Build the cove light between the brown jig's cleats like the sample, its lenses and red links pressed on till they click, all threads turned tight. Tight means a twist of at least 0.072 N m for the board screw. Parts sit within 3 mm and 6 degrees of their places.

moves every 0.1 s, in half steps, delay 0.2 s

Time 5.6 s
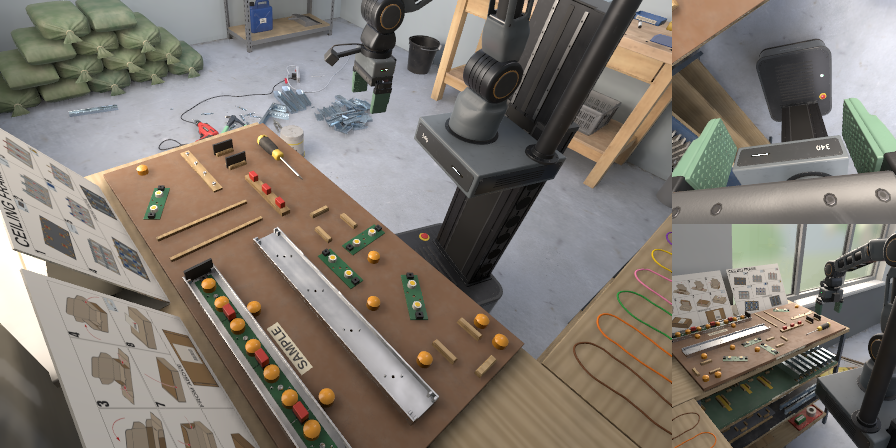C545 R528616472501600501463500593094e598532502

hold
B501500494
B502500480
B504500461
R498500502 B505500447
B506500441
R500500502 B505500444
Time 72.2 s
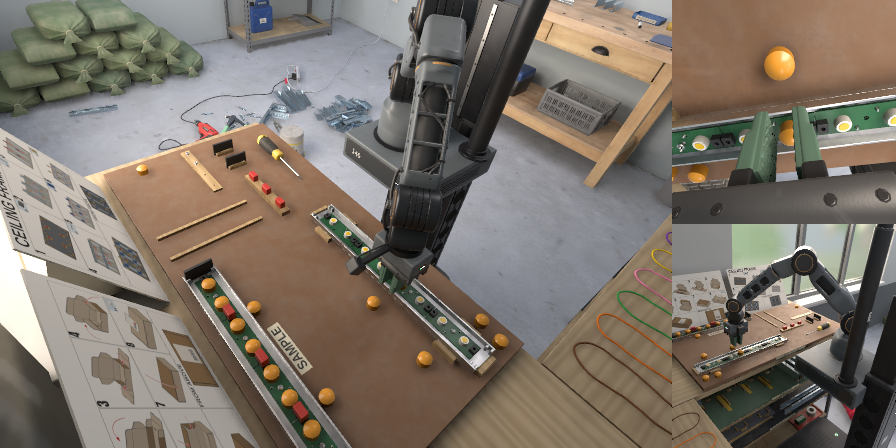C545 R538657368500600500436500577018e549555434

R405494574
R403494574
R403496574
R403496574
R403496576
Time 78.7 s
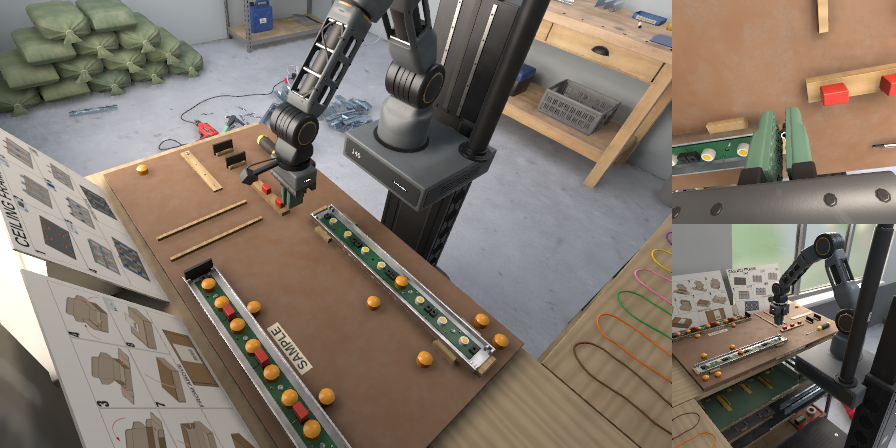C545 R486654419500600501436499577008e529543459

R603506431
R603508431
R600512435
R583518445
R562520457
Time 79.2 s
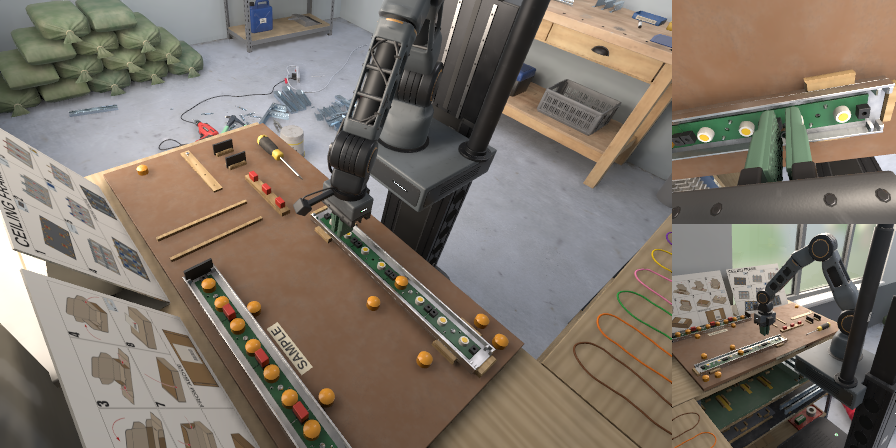C545 R517655399499600501436499577008e540543451

R532512475
R511504491
hold
hold
R500516500
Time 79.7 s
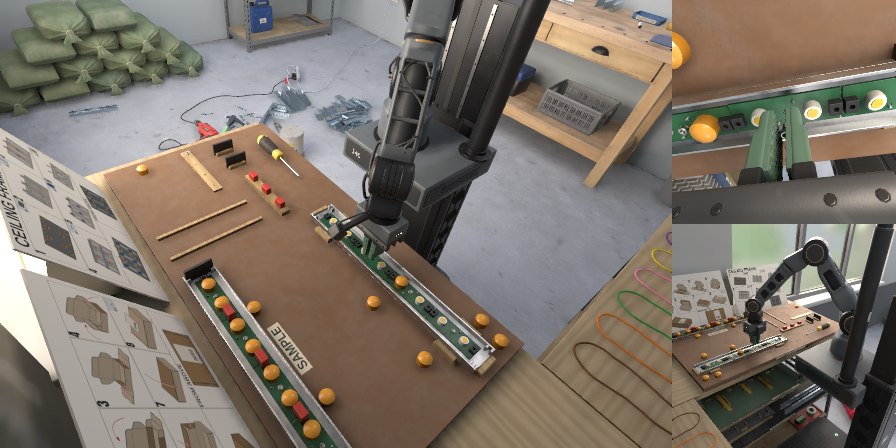C545 R531659389500600501436499577008e545546444

R500530500
R498528500
R498518500
R500512502
R500510500
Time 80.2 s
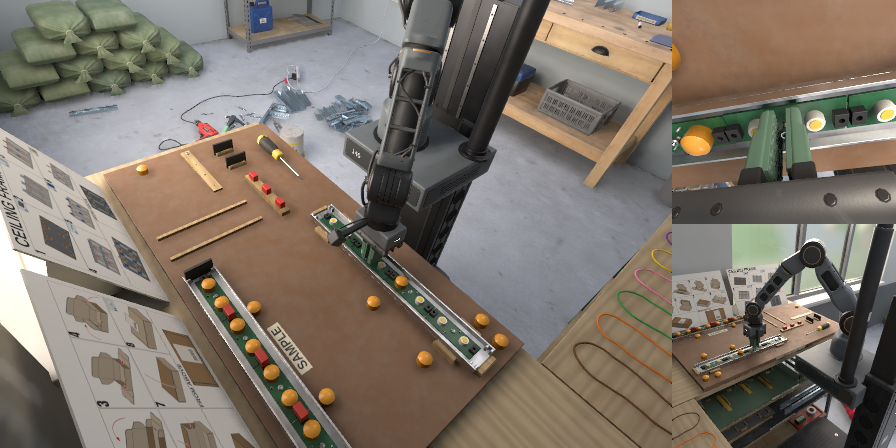C545 R531663389500600501436499577008e545549442

R500506500
hold
hold
R500502500500500500510
R500502500500500500505
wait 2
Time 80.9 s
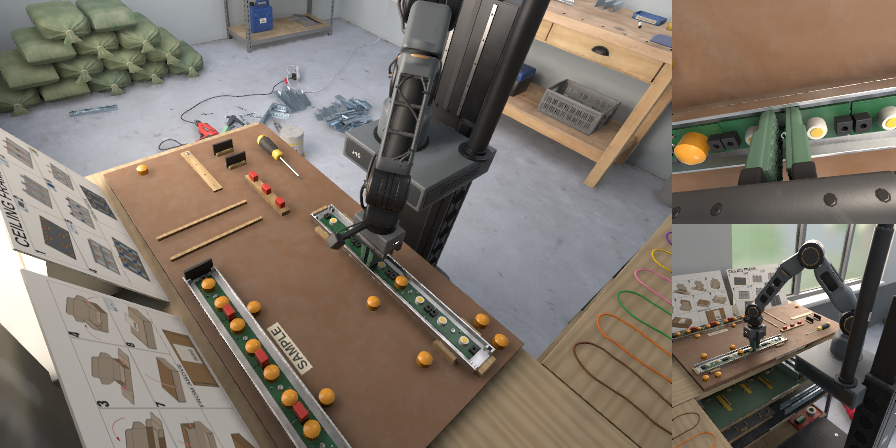C545 R531665389500600501436499577008e544549441

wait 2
R500498500
R500490500
R487480507498500500505
R466474523
R440474541
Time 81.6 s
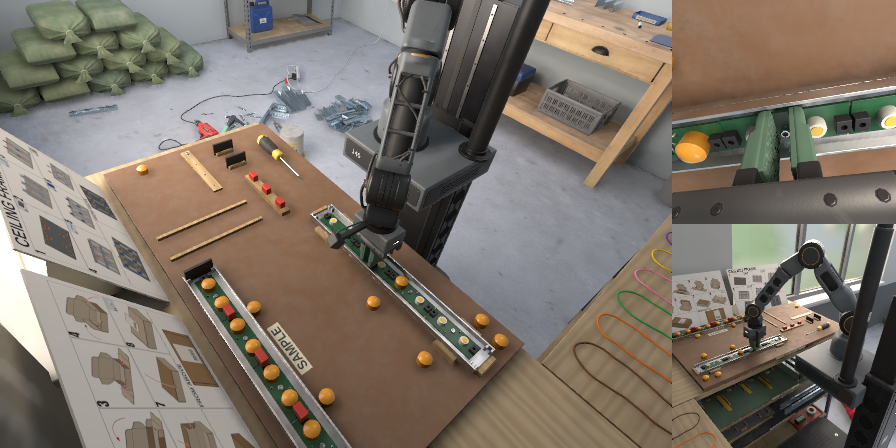C545 R531664389500600501436499577013e545549441

R419478557
R406482564
R400486567
R399488569
R399490569
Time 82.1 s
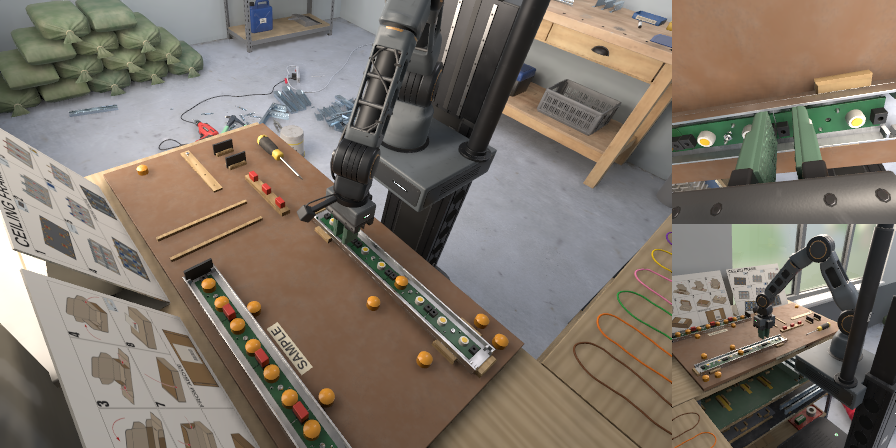C545 R513658401501600500436501577018e538544451

R399492569
R400492567
R400494567
R397496569
R397498569
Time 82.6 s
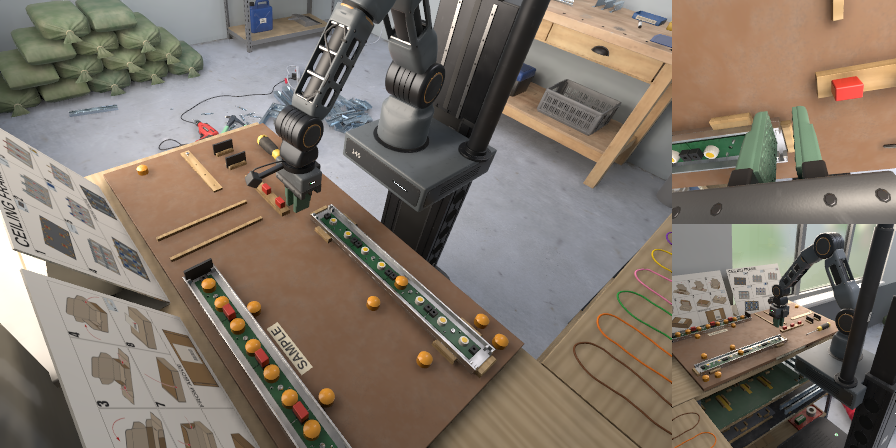C545 R487655420501600500436501577018e527543461

R400498567
R400498567
R397500569502500502500
R399502569
R399502569
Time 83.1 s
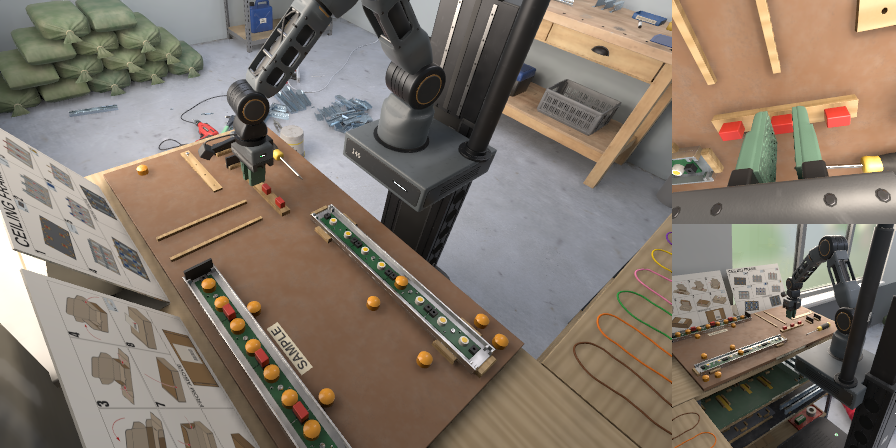C545 R460654439501600499436501577018e514547468

R398504567
R398506567
R398510567
R400512567
R410516562
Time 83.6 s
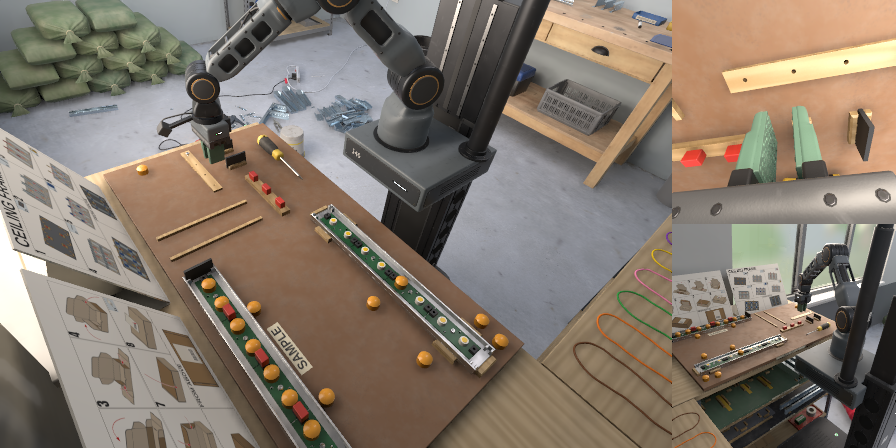C545 R433655458501600500436501577018e500557475

R427520550
R453518532
R479508512
hold
R500500498
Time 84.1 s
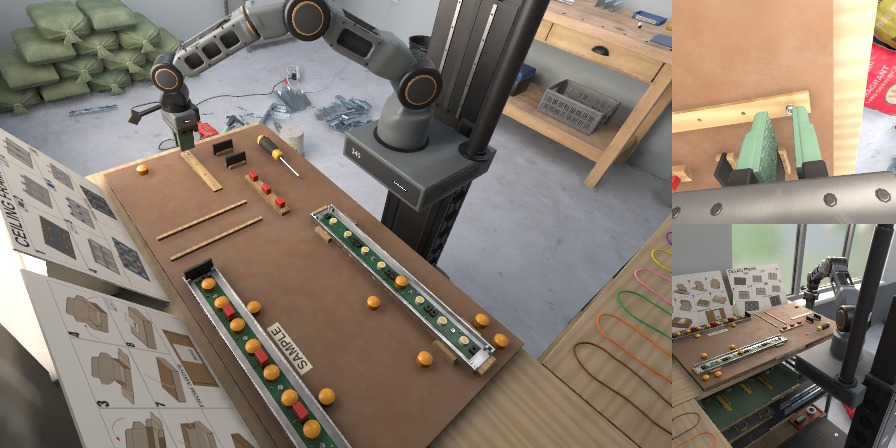C545 R412659473501600500436501577018e488573482

hold
hold
R500520498
R500538498
R500536500
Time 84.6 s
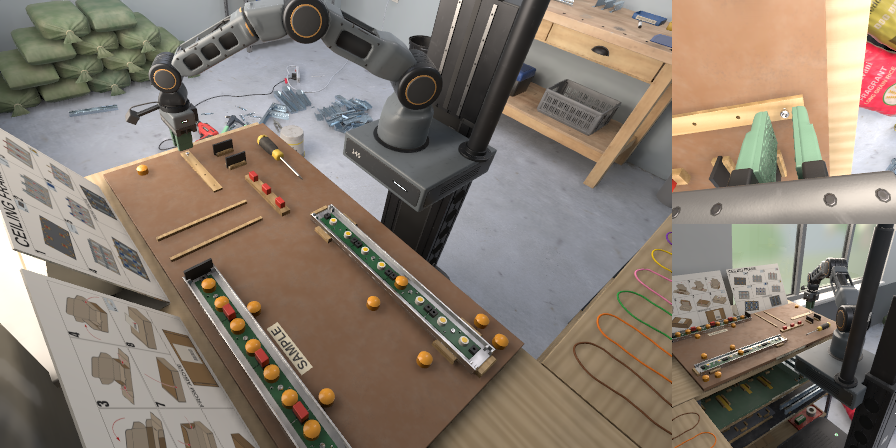C545 R411660473500600500436500577018e487574482

R500520500
R500508500
hold
hold
R500500500500500500482
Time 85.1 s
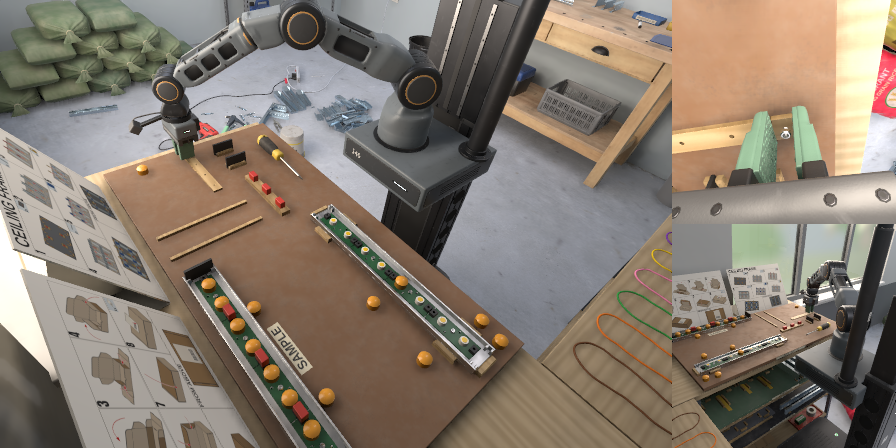C545 R411666473501600500436500577018e486578482

hold
hold
hold
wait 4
R500490500
R504480498
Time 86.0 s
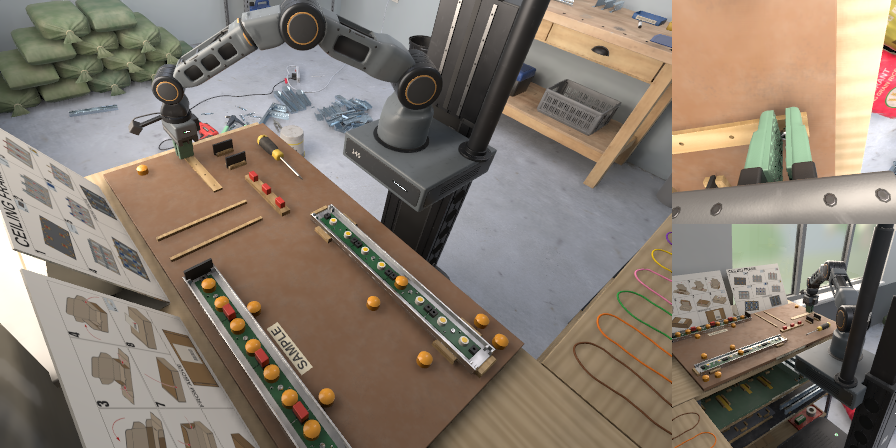C545 R411666473501600500436500577008e486578481

R523470488
R545466472
R572468456
R593476444
R602482439
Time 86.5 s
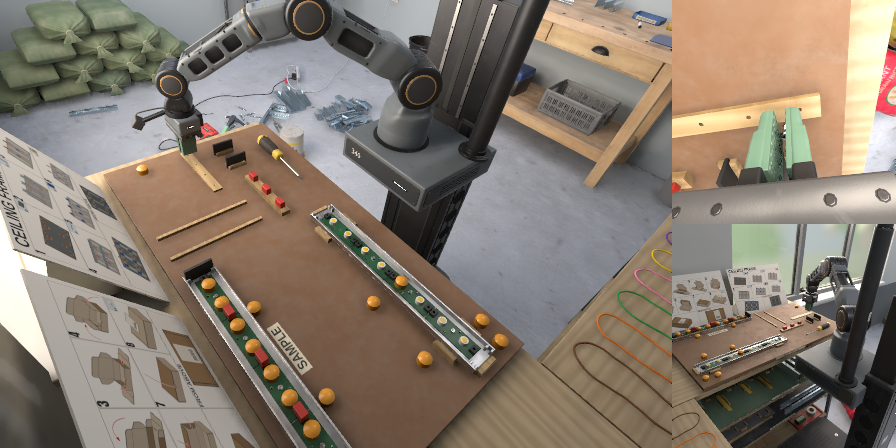C545 R416661470500600500436500577008e489570480

R604486437500500498500
R606490437
R604490437
R604492437
R604494437
